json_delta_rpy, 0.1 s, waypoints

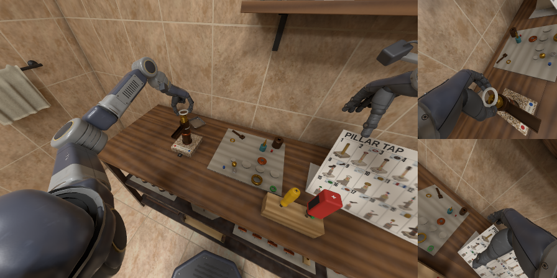R 532 -260 388, 0 0 -100, 100 0 0, 96, tips 15 -12 123, 21 106 124, 4 106 125, -13 107 122, -28 104 102. L 622 321 240, 0 -1 -100, -75 66 0, 43, tips 15 -17 124, 24 -74 125, 7 -75 125, -10 -42 56, -22 -42 51. Base. Head 18 44. Camera 112 26 613, 68 22 -70, 31 -95 0

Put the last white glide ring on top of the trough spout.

{"right": {"position": {"x": 0.1, "y": -0.2, "z": -0.2}}, "left": {"position": {"x": 1.2, "y": 4.9, "z": -7.1}, "rotation": {"roll": 0.3, "pitch": 0.0, "yaw": 0.0}, "grip": 0.30, "thumb": {"thumb_x": 0.8, "thumb_y": -12.1, "thumb_z": -1.8}, "index": {"index_x": -1.0, "index_y": 4.9, "index_z": -0.9}, "middle": {"middle_x": -0.2, "middle_y": 6.0, "middle_z": -1.3}, "ring": {"ring_x": -0.1, "ring_y": -0.2, "ring_z": -0.1}, "little": {"little_x": 0.5, "little_y": 0.4, "little_z": 0.3}}, "base": {"forward": 0.0, "left": 0.0, "turn_left": 0.1}, "head": {"pan": -0.5, "tilt": 0.1}}
